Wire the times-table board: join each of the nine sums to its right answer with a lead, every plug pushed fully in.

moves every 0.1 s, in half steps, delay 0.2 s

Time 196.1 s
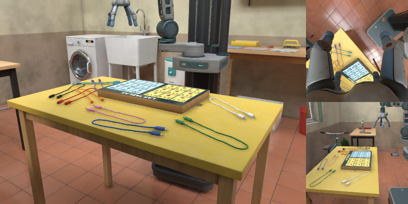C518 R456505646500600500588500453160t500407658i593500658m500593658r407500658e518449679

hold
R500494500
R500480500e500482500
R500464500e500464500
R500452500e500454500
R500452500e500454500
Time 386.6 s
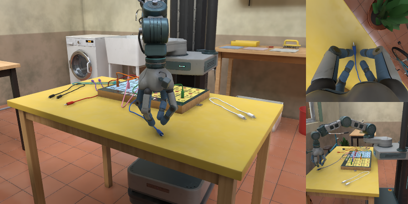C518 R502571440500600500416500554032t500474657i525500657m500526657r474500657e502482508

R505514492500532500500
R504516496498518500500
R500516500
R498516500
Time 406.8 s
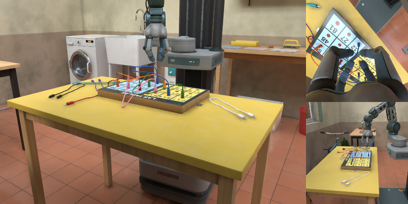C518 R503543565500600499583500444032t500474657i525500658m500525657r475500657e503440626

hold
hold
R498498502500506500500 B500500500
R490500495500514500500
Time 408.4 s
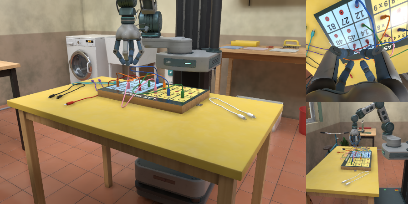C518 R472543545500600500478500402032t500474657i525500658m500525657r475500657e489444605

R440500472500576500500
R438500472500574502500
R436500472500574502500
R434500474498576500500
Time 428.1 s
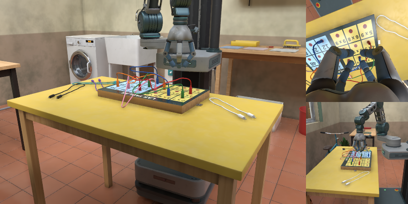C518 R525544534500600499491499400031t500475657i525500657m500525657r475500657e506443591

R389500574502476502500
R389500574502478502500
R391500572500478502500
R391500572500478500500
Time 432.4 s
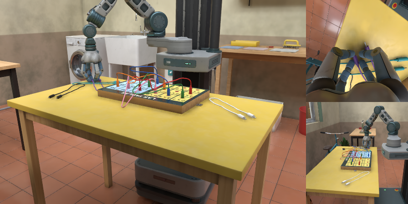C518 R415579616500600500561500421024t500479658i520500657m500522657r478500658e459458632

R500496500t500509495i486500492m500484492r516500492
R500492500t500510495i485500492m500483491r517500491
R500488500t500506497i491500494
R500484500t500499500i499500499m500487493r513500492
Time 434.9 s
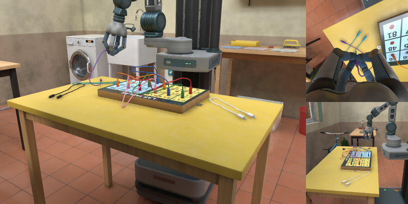C518 R450540601476597505478499402011t500487653i508500651m500518656r481500656e502437644

R597516451478568524500m499487493
R575536459481556519500m499487493
R562554468483544515500m499487493
R541566479489528509500m499487493
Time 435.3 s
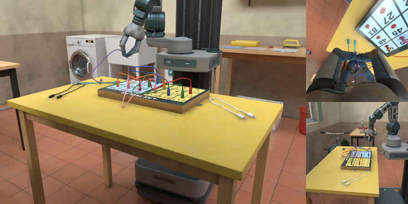C518 R471543591461592508434478428011t500487653i508500651m500518656r481500656e504438636

R519572491494514502500m499487493
R506568498m499487493
R502558500498500500500m499487493
R500536500m499487494
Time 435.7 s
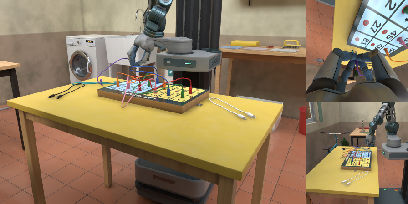C518 R478555587457590510424469443011t500487653i508500651m500518656r481500656e507441623

R500518500m499487494
R500508500t500501500i498500499m499490495r512500494
Rt500500501i501500501m499492496r510500495
Rm499492496
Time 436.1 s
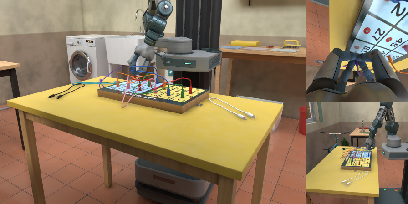C518 R478564587456590509424469443011t500487653i508500651m500518656r481500656e508444616

Rm499492496
Rm499492496
Rm499492496
Rm499492496
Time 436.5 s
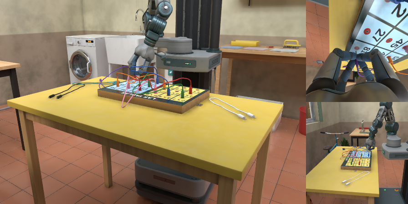C518 R478565587457590509424469443012t500487654i509500652m500518656r481500656e508444615

Rm499492496
Rm499492496
Rm499492496
R500502500m499492496
R500508498m499492496
R500514496m499492496
R498514496m499492496
R494512498m499492496
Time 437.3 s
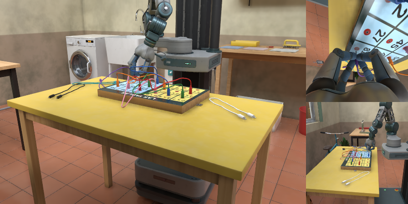C518 R478566587457590509424469443013t500487654i509500652m500518656r481500656e508445615

R492510501m499492496
R492508501m499492496r509500495
R494508500m499492496
R496506502m499492496
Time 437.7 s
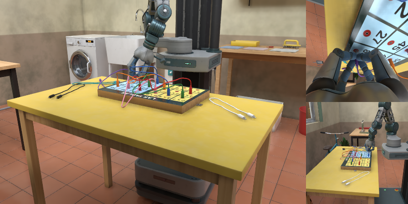C518 R477568587457590509424469443013t500487654i509500652m500518656r481500656e508446612

R498506500m499492496
R502504500498500498500t500501499i497500498m499490495r511500494
R504500500497500488500t500502498i495500497m499488494r513500493
R506498500497500478500t500503498i494500496m499486493r515500493
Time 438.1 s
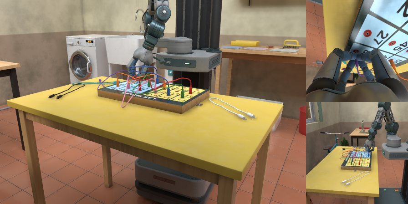C518 R476569587457590509424469443012t500487654i509500652m500518656r481500656e508447611

R508496499494500468500i495500497m499487493r514500493
R508494499492500464500i496500498m500486493
R506496500494500474500r514500493
R504498498497500488500
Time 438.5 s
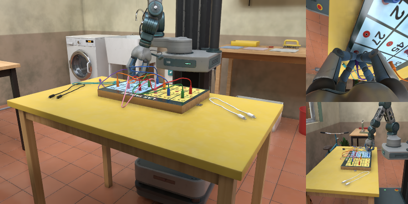C518 R478568587473596506419480444011t500487653i508500651m500518656r481500656e503444616

hold
hold
hold
hold
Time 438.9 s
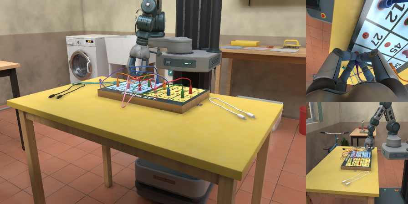C518 R478568587480598504418486445011t500487653i508500651m500518656r481500656e500443620

R506500500497500484500t500497502i505500503m500495498r505500498
R510498501494500472500t500494503i509500504m500500501r501500500
R508498503494500472500i509500504m500499500
R506500502495500478500t500499500i503500501m500496498r504500498
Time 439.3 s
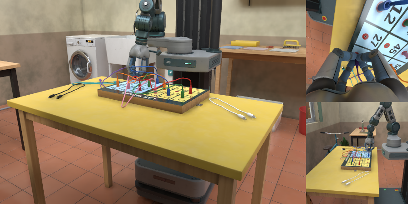C518 R479568586487599503417491445013t500486654i509500652m500518656r481500656e499442621

R502504500497500486500t500505498i493500497m500489494r511500495
R498506500t500509496i487500494m500484492r516500492
R496506500i489500494m500485492
R494504502t500504498i494500496m500486493r514500493
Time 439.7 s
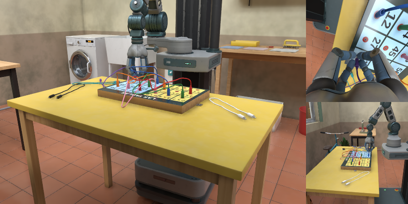C518 R480568587500600500417500445012t500487654i510500653m500518656r482500656e495443624

R494504502t500497501i503500501m500494497r506500497
R494504502t500494503i508500504m500500501r500500501
Rt500494503i508500504m500499500r500500501
Rt500498501i503500502m500496499r504500499
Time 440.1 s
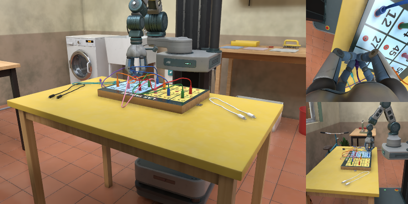C518 R479568587501600500417500445014t500485655i511500653m500518656r481500656e494443624

R498502500t500505497i493500496m500489494r511500494
Rt500509495i488500493m500485492r516500492
Rt500507496r515500492
Ri494500497
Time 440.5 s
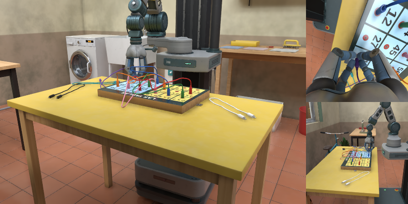C518 R479568587501600500417500445014t500485654i511500653m500518656r481500656e494443624

Rt500497502i504500502m500495498r505500498
Rt500493503i509500504m500499500r501500500
Rt500494503m500499500r501500500
R504500500t500501500i499500500m500493497r507500497
R508500499t500513493i482500489m500478487r522500487
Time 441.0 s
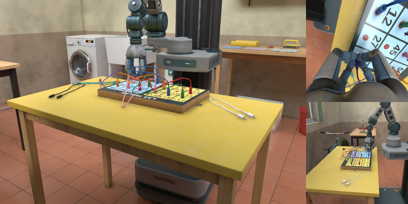C518 R479568587500600500417500445015t500485655i511500653m500519656r481500656e494443624

R506504500t500522486i468500477m500465475r535500475
R502508500t500520487i471500478m500463473r537500473
R502512500t500511492i482500487m500471480r529500480
R502516500t500505497i491500494m500479488r521500488
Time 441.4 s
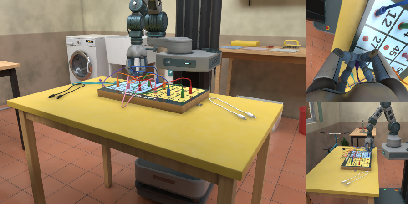C518 R480569587500600500417500445008t500489652i506500650m500517655r483500655e495443623

R502522500t500499500i499500499m500487493r513500493
R502526500t500494503i508500504m500496499r505500499
R504532502t500491504i512500505m500501501r499500501
R502532500r500500501
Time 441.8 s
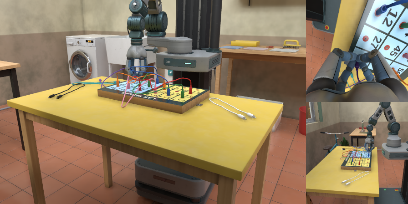C518 R480570587499600500416499445011t500487653i507500650m500517654r482500654e494443622

R502522502t500506497i492500495m500485493r515500493
R500524502t500516490i474500482m500471482r529500482
Rt500522486i467500475m500464474r536500474
Rt500517490i476500482m500465476r535500476
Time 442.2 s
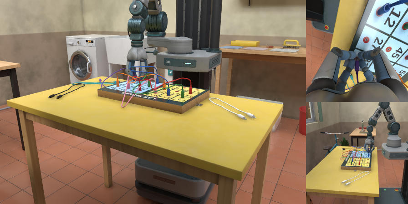C518 R480572587499600500417499445016t500483654i515500654m500518655r481500655e494444620

R502512502
R504504502i479500484
R502498502t500516490
R502496500
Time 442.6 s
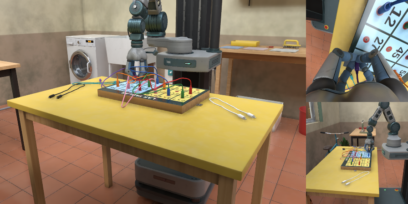C518 R480572587499600500417499445008t500489652i505500649m500516654r483500654e494444620

R502496500i478500483m500465475r535500475
Rt500513492i481500486m500468478r532500478
Rt500508495i489500492m500475484r526500484
Rt500502498i496500497m500482490r518500490
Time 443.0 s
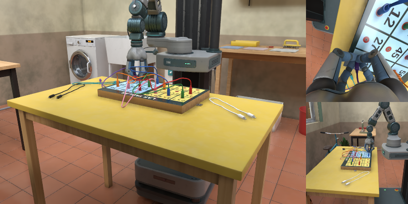C518 R480571587500600500417500445008t500489652i505500649m500517655r483500655e494444621

Rt500496502i504500502m500491496r510500496
Rt500491504i512500506m500499500r501500500
Rt500492504i512500505m500501500r501500500
Rt500496502i508500503m500498499r503500499
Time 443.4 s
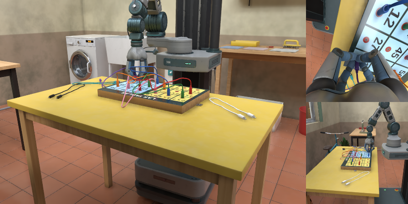C518 R480571587500600500417500445012t500487653i506500650m500517655r482500655e494444621

Rt500510495i487500493m500481490r519500490
Rt500522487i470500480m500467478r533500478
Rt500523485i468500476m500463473r537500473
Rt500513492i480500485m500467477r532500477
